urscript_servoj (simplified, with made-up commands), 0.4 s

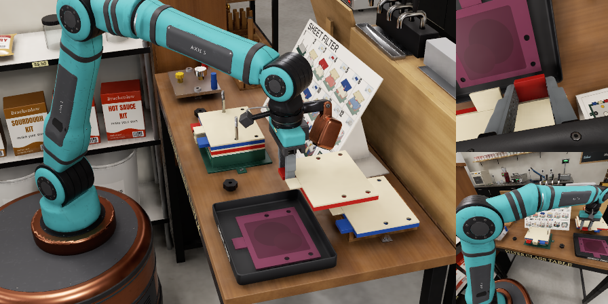R joints 58 17 82 0 80 -48, 474 -651 122, 1 0 -100, 18 98 0, 35. Camera -73 -1692 897, 31 79 -52, 92 -39 -4
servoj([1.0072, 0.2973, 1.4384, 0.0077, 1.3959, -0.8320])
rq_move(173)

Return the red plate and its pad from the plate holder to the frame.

servoj([1.0630, 0.1172, 1.6080, 0.0063, 1.4039, -0.8869])
rq_move(196)
